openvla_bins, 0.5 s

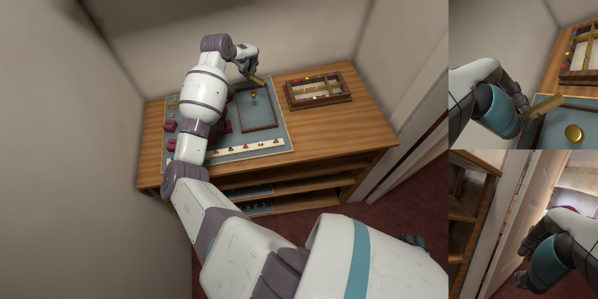R 629 342 828, 32 -5 95, 47 -86 -20, 30, tips 21 33 154, 30 83 155, 6 83 154. L 104 -321 963, 18 38 91, -63 75 -19, 0, tips 22 -46 152, 31 -65 154, 6 -67 154. Base. Camera 1604, -18 -52 -83

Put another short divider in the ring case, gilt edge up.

128 128 128 128 128 128 64 128 128 128 128 128 128 128 128 128 219 123 119 139 155 175 0 128 128 128 128 128 128 128 128 128 128 128 128
